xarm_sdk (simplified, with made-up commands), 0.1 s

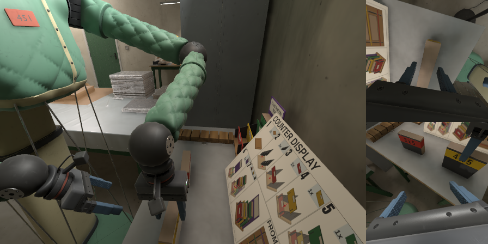R 415 -207 107, 54 45 -71, 72 -68 12, 110. L 595 -228 108, 11 1 -99, -99 -5 -11, 52. Base. Camera 696 -494 500, -20 88 -44, 98 20 -4
right.set_servo_cartesian([415.4, -206.8, 107.0, 170.6, -44.2, 53.1])
right.set_gripper_position(850)
left.set_servo_cartesian([594.7, -228.3, 107.8, -173.5, 0.3, -87.2])
left.set_gripper_position(405)
base.move(0.0, 0.0, 0.0)

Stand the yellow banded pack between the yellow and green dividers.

right.set_servo_cartesian([415.3, -206.8, 107.0, 170.6, -44.1, 53.1])
left.set_servo_cartesian([594.9, -228.3, 107.9, -173.5, 0.3, -87.2])
left.set_gripper_position(205)
